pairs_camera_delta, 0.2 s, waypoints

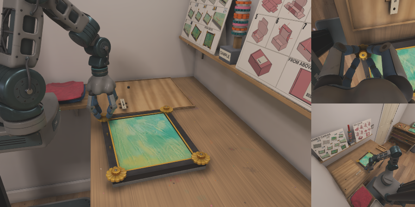R -205 34 976, -1 90 44, 77 28 -57, 36, tips 0 -28 157, 27 0 158, 0 28 157, -27 0 158. Base. Camera 520, 1 -90 -44

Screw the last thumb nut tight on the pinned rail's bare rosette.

position x=+0 y=+0 z=+0 rotation rx=+0.1 ry=-25.8 rz=-12.6 grip=-1 thumb thumb_x=+0 thumb_y=+0 thumb_z=+0 index index_x=+0 index_y=+0 index_z=+0 middle middle_x=+0 middle_y=+0 middle_z=+0 ring ring_x=+0 ring_y=+0 ring_z=+0
